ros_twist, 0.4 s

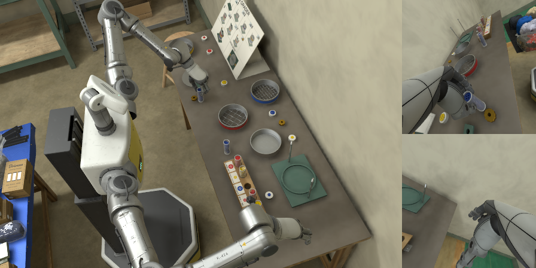R 622 -450 303, 0 0 -100, 100 0 0, 104, tips 9 -10 133, 25 112 135, 7 113 135, -11 113 131. L 402 429 75, 0 1 -100, -73 69 0, 21, tips 16 -33 133, 26 -69 135, 6 -70 135, -11 -45 63. Base. Camera 428 -920 1597, -2 58 -81, 99 -10 -10

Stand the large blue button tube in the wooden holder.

right_twist: {linear: {x: -0.001, y: 0.001, z: 0.001}, angular: {x: 0.00, y: 0.00, z: 0.00}}
right_gripper: {position: 0.104}
right_thumb: {thumb_x: 0.000, thumb_y: 0.000, thumb_z: 0.000}
right_index: {index_x: 0.000, index_y: 0.000, index_z: 0.000}
right_middle: {middle_x: 0.000, middle_y: 0.000, middle_z: 0.000}
right_ring: {ring_x: 0.000, ring_y: 0.000, ring_z: 0.000}
left_twist: {linear: {x: 0.039, y: -0.037, z: 0.137}, angular: {x: 0.00, y: 0.00, z: 0.01}}
left_gripper: {position: 0.006}
left_thumb: {thumb_x: 0.000, thumb_y: -0.006, thumb_z: 0.000}
left_index: {index_x: 0.000, index_y: 0.000, index_z: 0.000}
left_middle: {middle_x: 0.000, middle_y: 0.000, middle_z: 0.000}
left_ring: {ring_x: 0.000, ring_y: -0.001, ring_z: -0.002}
cmd_vel: {linear: {x: 0.000, y: 0.000}, angular: {z: 0.000}}
